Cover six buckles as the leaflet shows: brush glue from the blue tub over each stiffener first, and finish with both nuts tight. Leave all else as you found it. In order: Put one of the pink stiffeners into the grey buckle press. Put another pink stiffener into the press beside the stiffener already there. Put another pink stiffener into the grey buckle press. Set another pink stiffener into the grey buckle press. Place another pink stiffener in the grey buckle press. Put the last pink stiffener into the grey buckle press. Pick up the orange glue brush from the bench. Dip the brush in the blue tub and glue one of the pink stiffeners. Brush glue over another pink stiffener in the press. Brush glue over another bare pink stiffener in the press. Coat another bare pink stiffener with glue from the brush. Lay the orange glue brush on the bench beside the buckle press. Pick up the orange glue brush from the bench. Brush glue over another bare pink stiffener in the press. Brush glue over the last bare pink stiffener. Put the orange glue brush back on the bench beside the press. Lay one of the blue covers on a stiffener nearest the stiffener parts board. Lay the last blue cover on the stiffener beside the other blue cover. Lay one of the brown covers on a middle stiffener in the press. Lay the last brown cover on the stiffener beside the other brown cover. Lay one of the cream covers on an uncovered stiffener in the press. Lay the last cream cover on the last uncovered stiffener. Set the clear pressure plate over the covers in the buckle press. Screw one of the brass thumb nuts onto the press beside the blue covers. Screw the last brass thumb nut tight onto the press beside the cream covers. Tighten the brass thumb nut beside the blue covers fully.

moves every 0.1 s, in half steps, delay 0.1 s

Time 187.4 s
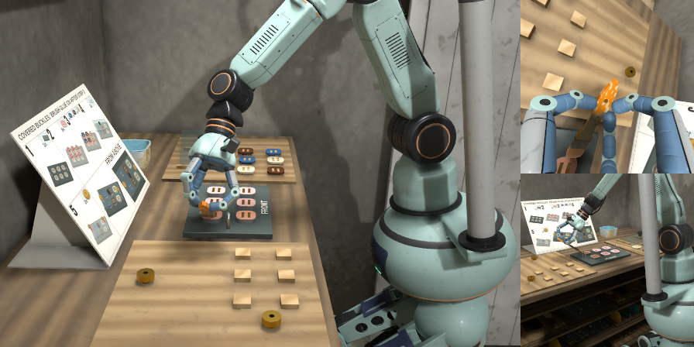C521 R477610488479579443402486516018t500476632i514508629m493508630e554503539

hold
R498500499
hold
R499498506498500499500
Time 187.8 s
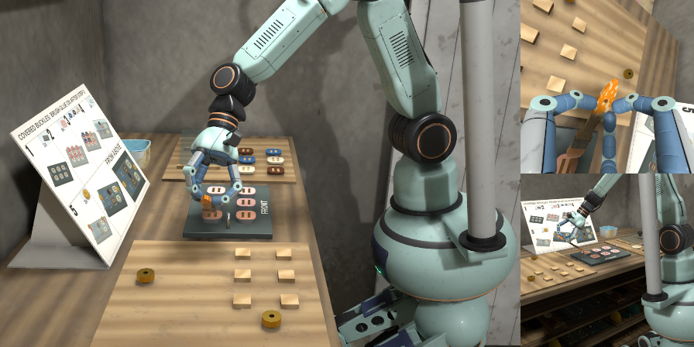C521 R478608488479579443402486516018t500476632i514508629m493508630e556502539

R496494540498498499500
R492490576496496498500
R491494593
R491502593
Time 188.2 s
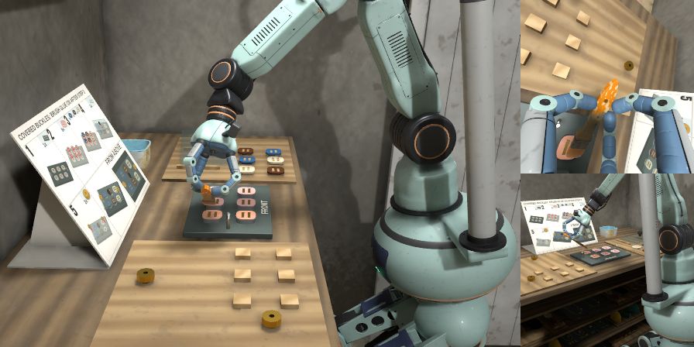C521 R477606499481578440402487515018t500476632i514508629m493508630e556502542

R490512590
R490518584
R495522551
R505524513502500501500
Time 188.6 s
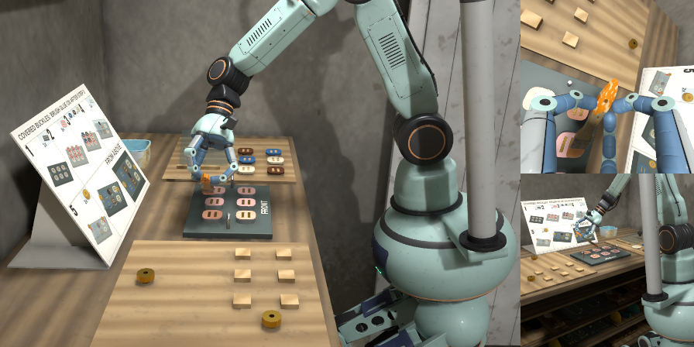C521 R475609518481578440402488515018t500476632i514508629m493508630e553503547

R533516496
R550506497
R501500498
R451502496
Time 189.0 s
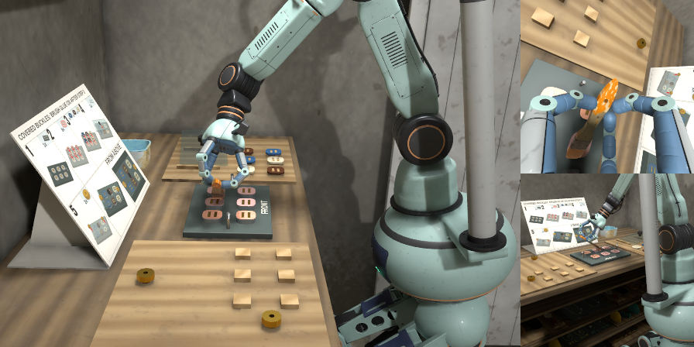C521 R481612518481578441402487515018t500476632i514508629m493508630e556502547

R489504495
R547502494
R514500494
R452502493
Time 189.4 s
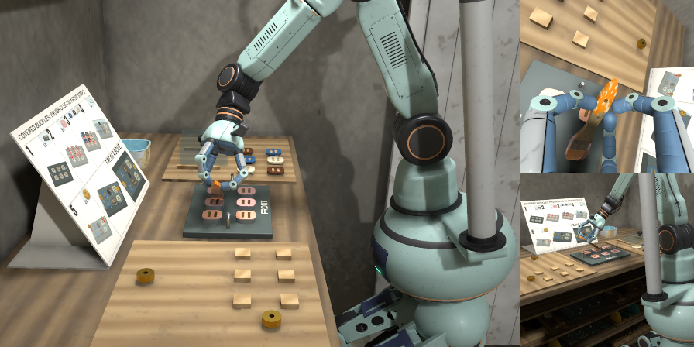C521 R481612516481578441402487515018t500476632i514508629m493508629e555502547

R485506490
R547504489
R516500490
R452502493
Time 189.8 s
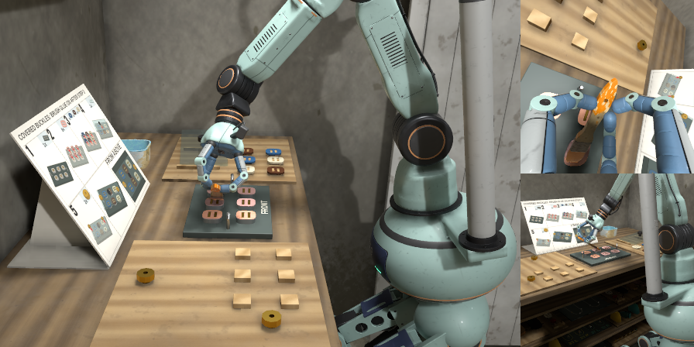C521 R481613514481578441402487515018t500476632i514508630m493508629e555502546

R484506492
R546502491
R517496493
R454498494
